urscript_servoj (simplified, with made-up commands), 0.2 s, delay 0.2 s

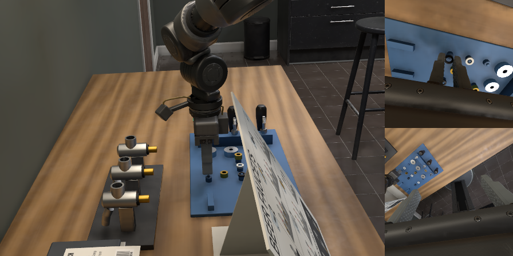R joints 149 -9 -131 96 -29 53 -157, 457 20 511, 0 0 -100, 0 -100 0, 110. L joints 65 56 -102 102 -60 -20 154, 408 396 46, 0 0 -100, 37 -93 0, 16. Torso joints 909. Camera 67 1291 552, 35 -85 -40, -93 -36 -5
right: servoj([2.6083, -0.1561, -2.2950, 1.6753, -0.5090, 0.9282, -2.7447])
right: rq_move(0)
left: servoj([1.1309, 0.9749, -1.7738, 1.7739, -1.0495, -0.3518, 2.6848])
left: rq_move(219)
set_torso([0.909])

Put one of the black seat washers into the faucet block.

right: servoj([2.6079, -0.1567, -2.2954, 1.6741, -0.5090, 0.9288, -2.7451])
left: servoj([1.2601, 1.0946, -1.7180, 1.7259, -1.1696, -0.2066, 2.5494])
left: rq_move(232)
